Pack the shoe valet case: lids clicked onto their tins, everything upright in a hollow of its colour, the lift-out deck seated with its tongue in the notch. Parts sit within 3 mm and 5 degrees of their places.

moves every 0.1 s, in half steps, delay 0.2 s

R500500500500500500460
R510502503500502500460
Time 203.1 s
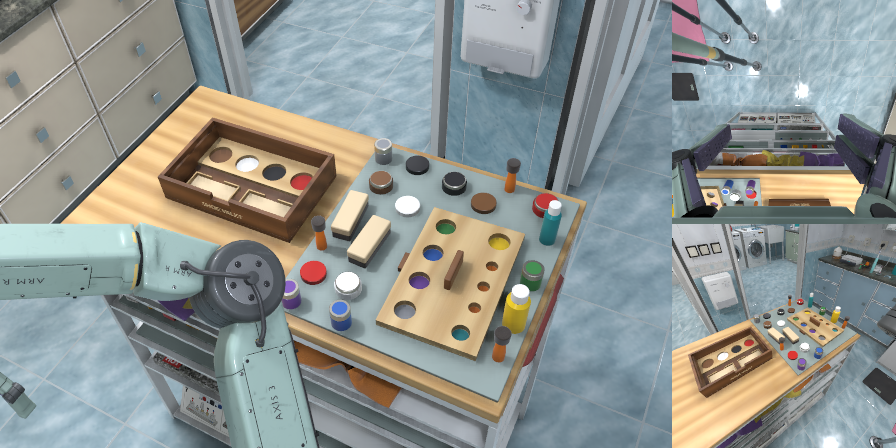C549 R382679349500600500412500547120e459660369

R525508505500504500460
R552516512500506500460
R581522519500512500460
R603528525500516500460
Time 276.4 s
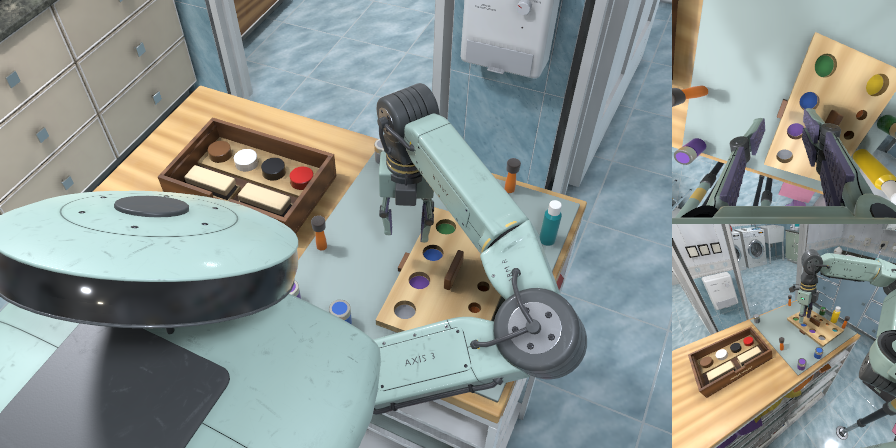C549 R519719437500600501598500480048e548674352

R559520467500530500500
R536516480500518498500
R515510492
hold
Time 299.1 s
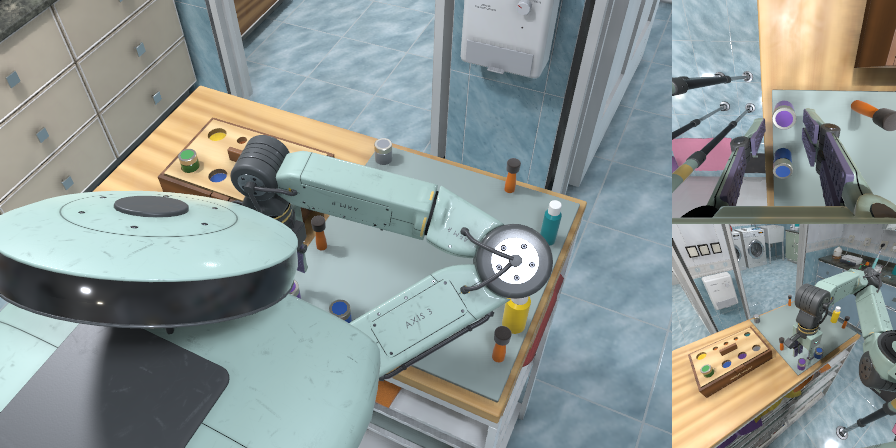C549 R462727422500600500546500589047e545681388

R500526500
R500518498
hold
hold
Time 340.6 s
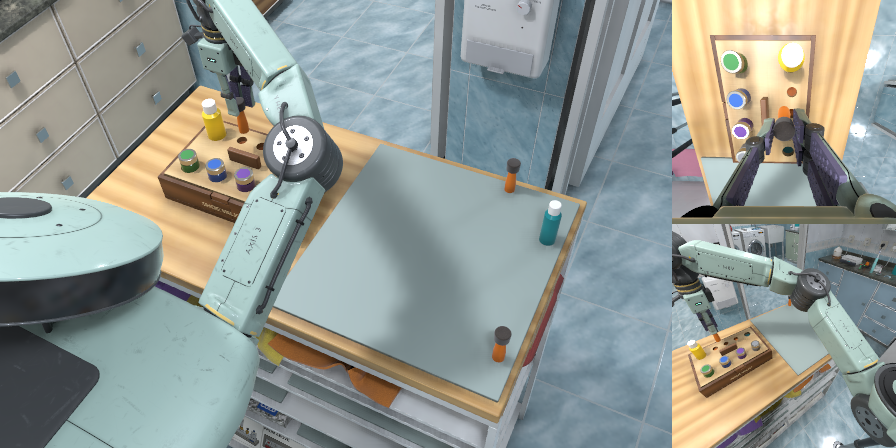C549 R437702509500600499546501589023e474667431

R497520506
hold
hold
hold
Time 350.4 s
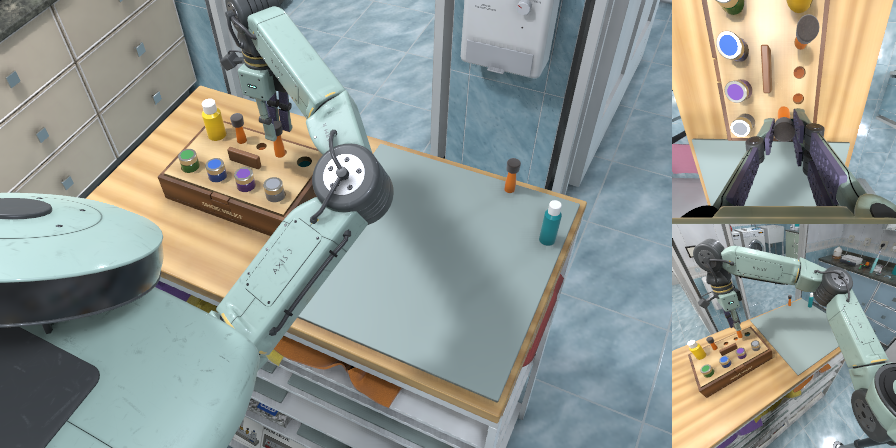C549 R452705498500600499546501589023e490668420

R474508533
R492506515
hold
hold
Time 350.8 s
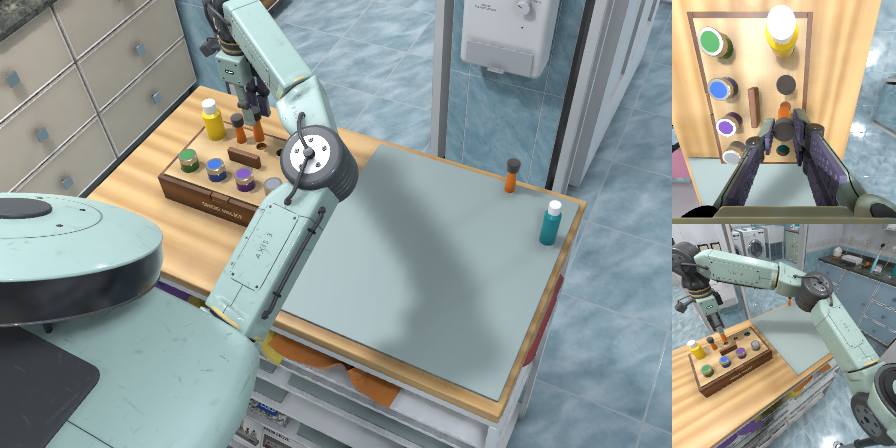C549 R445707506500600500546500589023e482669427

R500500500
R500502500
R500514500
R502528500
R502530500
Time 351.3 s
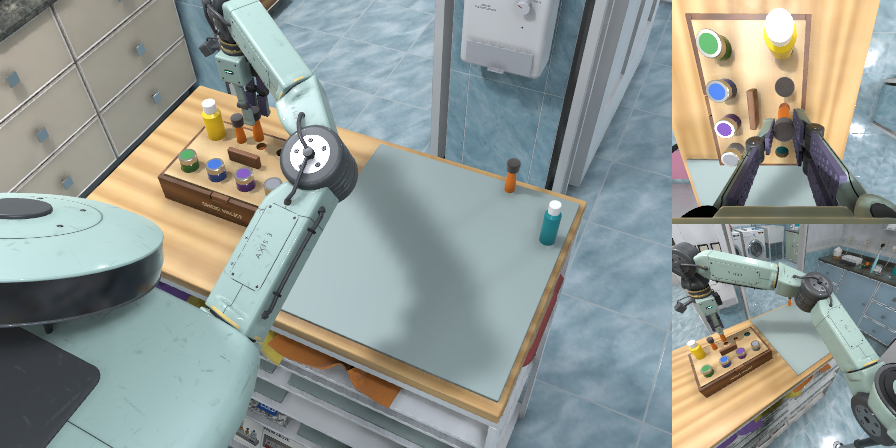C549 R445707506500600500546500589023e483669427

R500524500
R498518500
R500516500
R500512500
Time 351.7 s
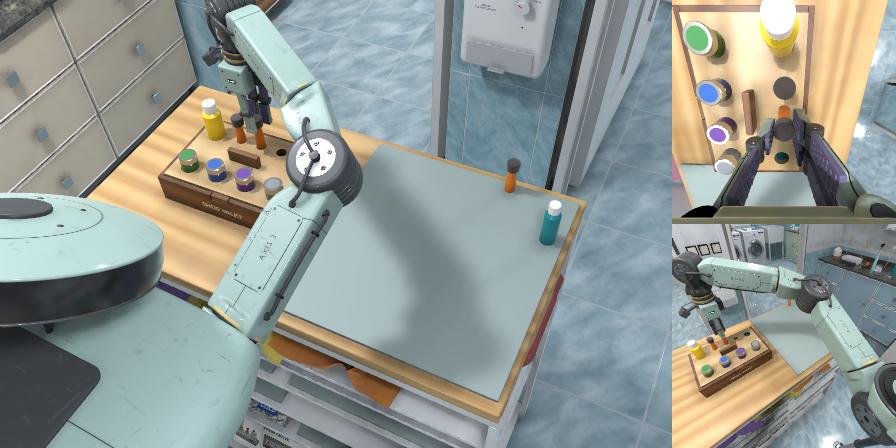C549 R445713506500600500546500589023e484672427

R500506500
hold
hold
R500500500500500500515
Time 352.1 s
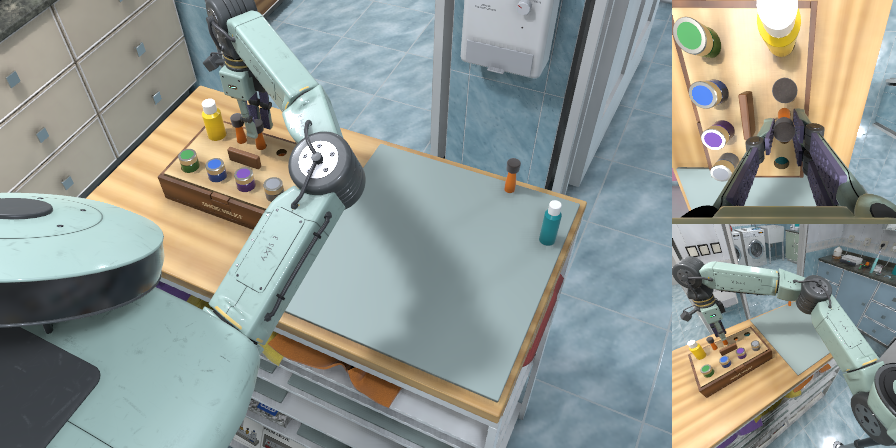C549 R445715506500600500546500589023e485672427

hold
hold
hold
hold
hold
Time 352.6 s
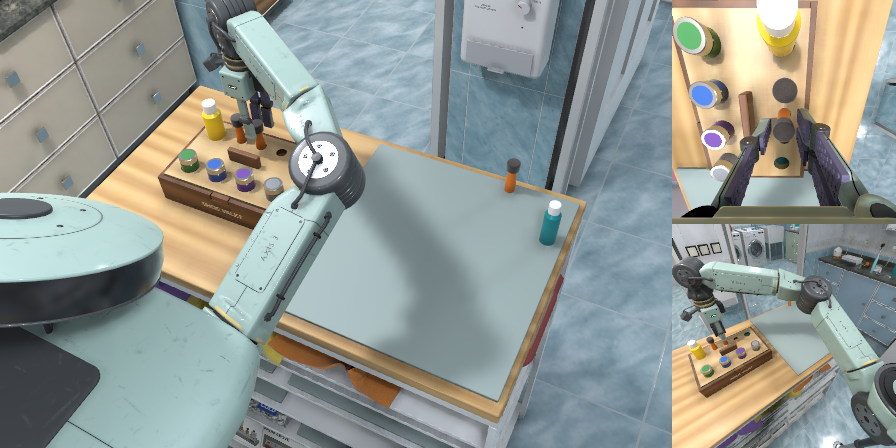C549 R445715506500600500546500589038e485672427

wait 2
R502484500
R506466499
R527448491
R556444480
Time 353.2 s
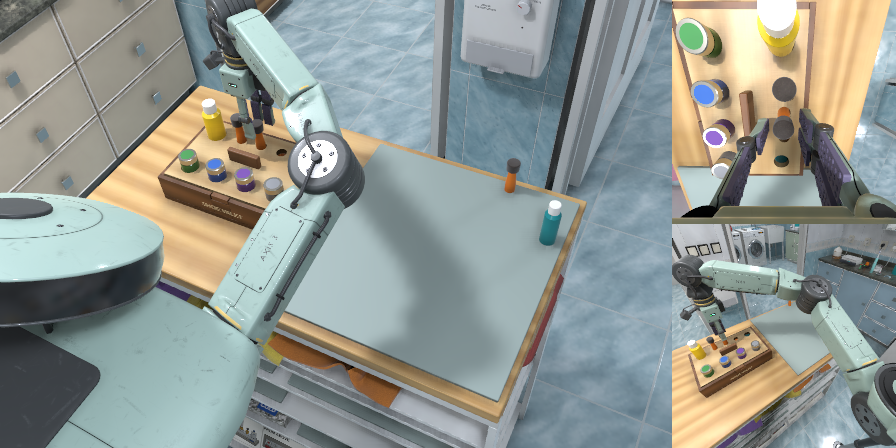C549 R446711506500600500546500589038e484671427

R587456468
R604474462
R618490461
R616500461
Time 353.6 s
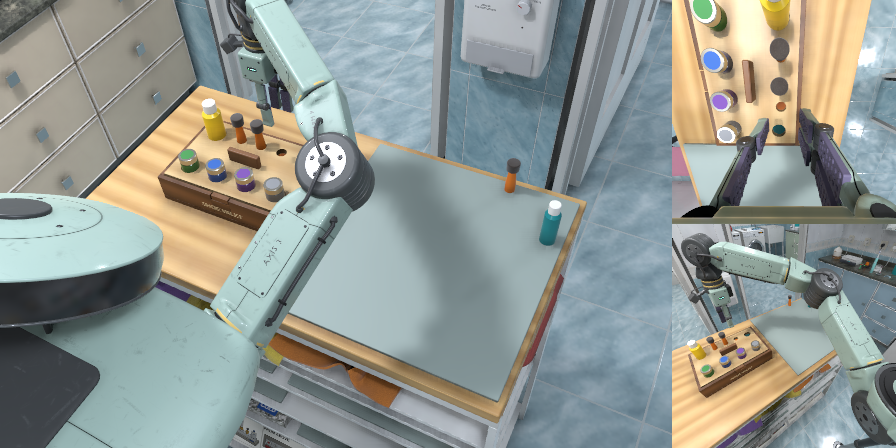C549 R463702500500600500546500589038e491667418

R616506459
R614508459
R618508459
R614508459
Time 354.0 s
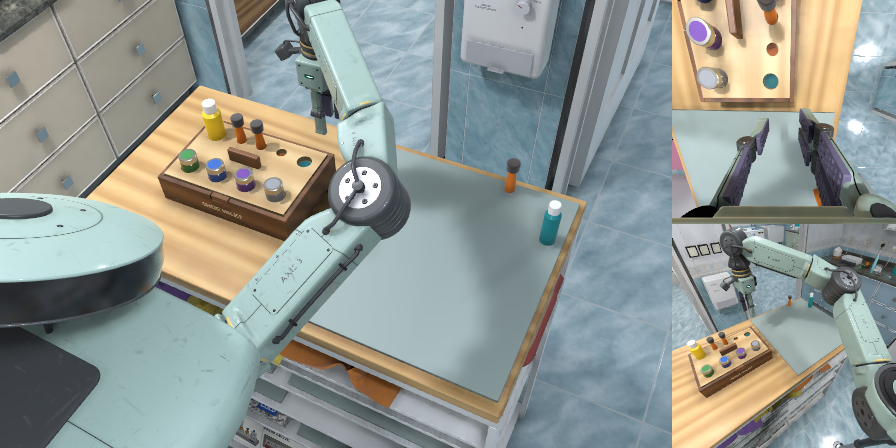C549 R488703491500600500546500589038e502669406

R614508459
R618508459
R616510461
R618510459
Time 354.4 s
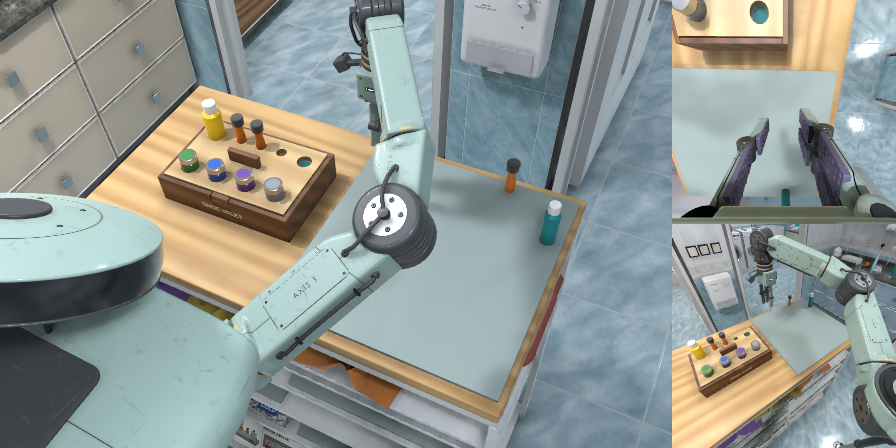C549 R512704483500600500546500589038e509672397

R614510461
R616512459
R601516465
R589516468
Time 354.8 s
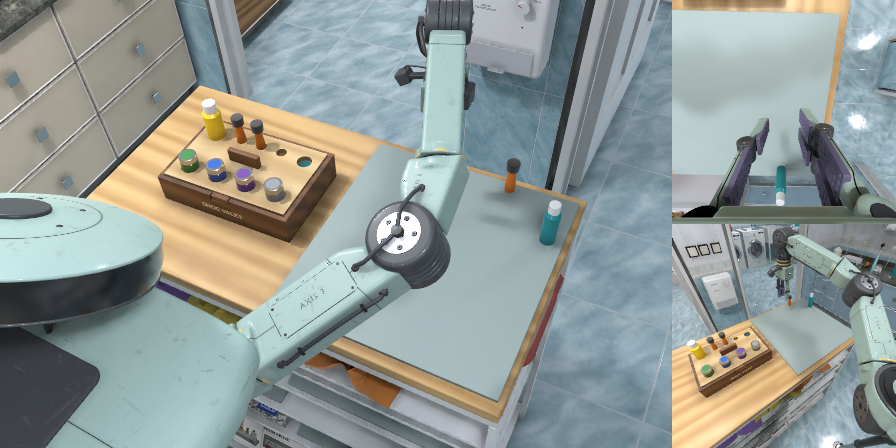C549 R537707474499600500546500589038e512674392

R560514479
R537514488
R514510498
hold
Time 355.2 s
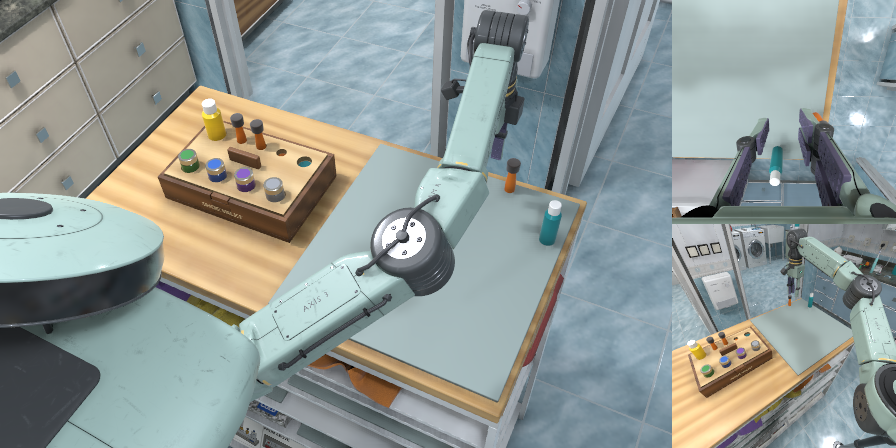C549 R551710469499600500546500589038e513676392

R500500502
hold
B501499500
B509496500
R500500500 B524491500
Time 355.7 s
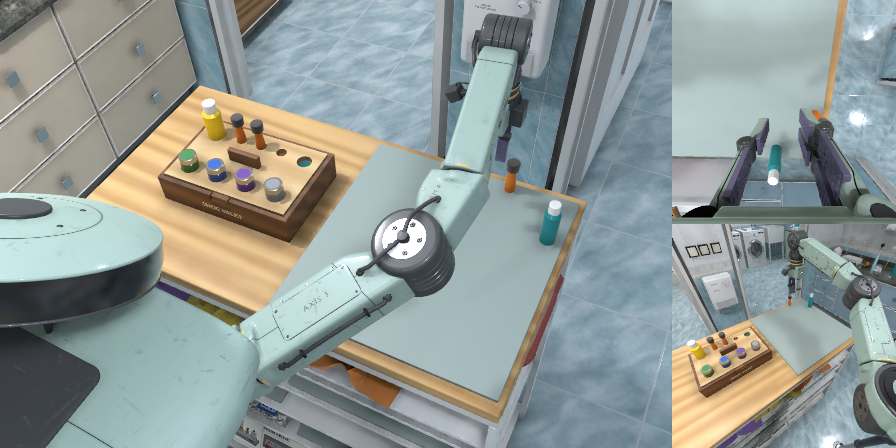C549 R552710469500600500546500589038e513677392

B537487500
B541485500
B535487500
B521492501
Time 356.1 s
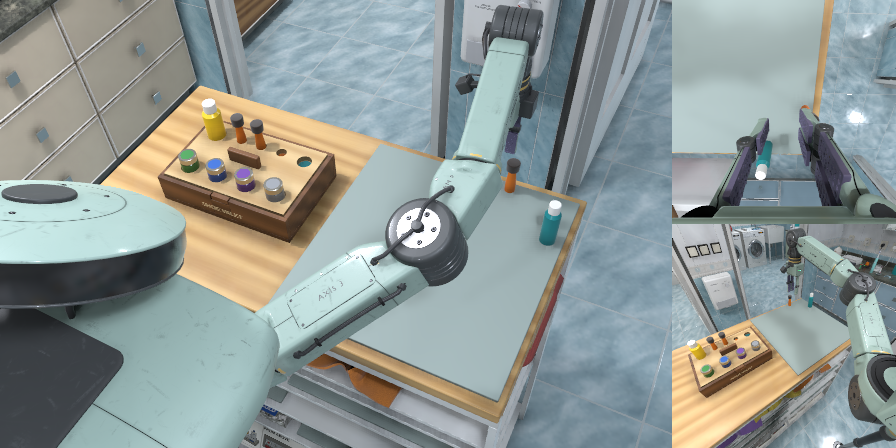C549 R561711477500600500546500589038e524677401

hold
hold
hold
hold
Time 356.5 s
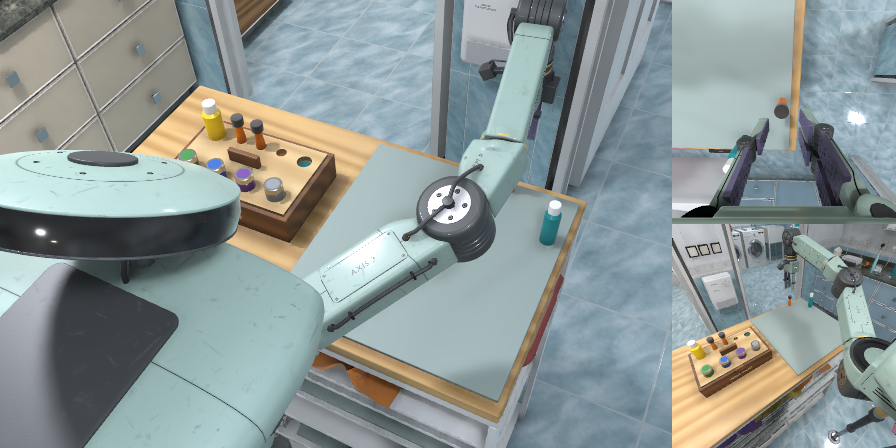C549 R567711482500600500546500589038e528677405

hold
hold
hold
R500498500
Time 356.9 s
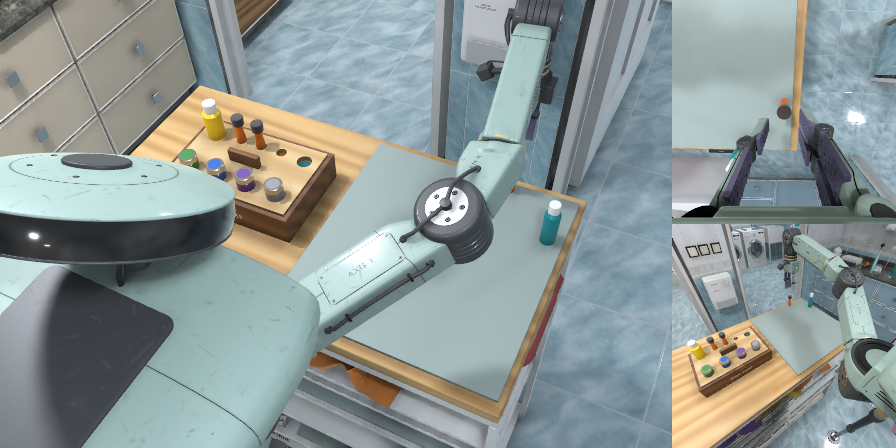C549 R566711482500600500546500589038e528677405

hold
R500512500
R500530500
R500534500
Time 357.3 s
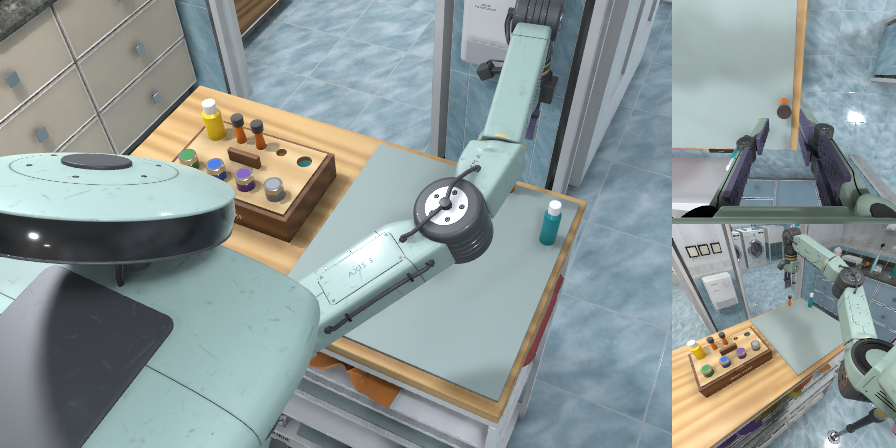C549 R566710482500600500546500589038e528677405

R500524500
R500512500
hold
hold
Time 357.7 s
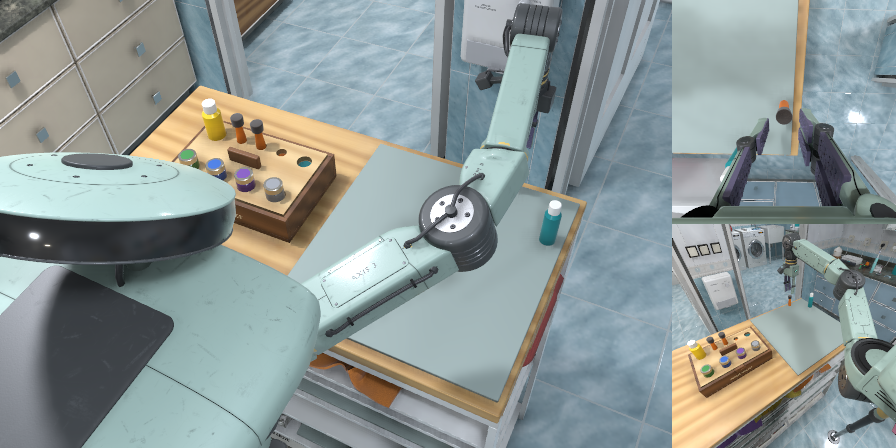C549 R566716482500600500546500589038e530679403

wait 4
R498498500
hold
R500500500
hold
